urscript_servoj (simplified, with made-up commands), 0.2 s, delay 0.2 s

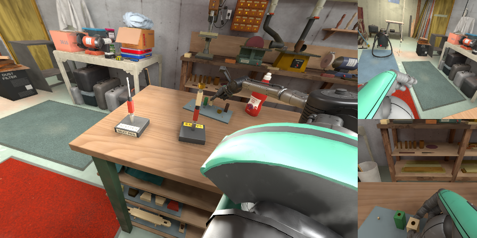R joints 78 109 -82 76 82 -34 72, 375 -798 997, 57 7 -82, 12 -99 -1, 7, tips 15 30 125, 16 61 126, 7 44 66, -10 41 59, -22 41 54. L joints 86 47 -42 135 55 -91 108, 448 54 1235, 38 -65 -66, -91 -38 -15, 96, tips 15 12 123, 21 -106 124, 4 -106 125, -13 -107 122, -28 -104 102. Torso joints 250. Base. Head -52 30. Camera 109 -72 1321, 47 -68 -56, -78 -62 9
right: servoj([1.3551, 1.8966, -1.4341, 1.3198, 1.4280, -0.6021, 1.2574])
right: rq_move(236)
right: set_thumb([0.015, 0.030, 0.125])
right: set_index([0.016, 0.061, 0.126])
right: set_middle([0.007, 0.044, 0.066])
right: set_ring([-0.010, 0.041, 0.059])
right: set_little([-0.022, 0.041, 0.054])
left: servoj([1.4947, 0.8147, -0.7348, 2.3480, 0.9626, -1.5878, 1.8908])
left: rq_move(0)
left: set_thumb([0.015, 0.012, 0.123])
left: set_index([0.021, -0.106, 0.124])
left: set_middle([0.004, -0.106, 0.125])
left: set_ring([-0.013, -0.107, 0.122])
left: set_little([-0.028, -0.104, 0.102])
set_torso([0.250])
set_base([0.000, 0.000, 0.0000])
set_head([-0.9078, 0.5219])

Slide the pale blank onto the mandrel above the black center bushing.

right: servoj([1.3865, 1.9547, -1.3135, 1.5649, 1.2790, -0.7705, 1.4184])
right: rq_move(255)
right: set_thumb([0.016, 0.038, 0.123])
right: set_index([0.017, 0.053, 0.124])
right: set_ring([-0.011, 0.041, 0.059])
right: set_little([-0.021, 0.040, 0.054])
left: servoj([1.4962, 0.8143, -0.7338, 2.3477, 0.9638, -1.5890, 1.8906])
set_base([0.000, 0.000, 0.0002])
set_head([-0.9066, 0.5219])
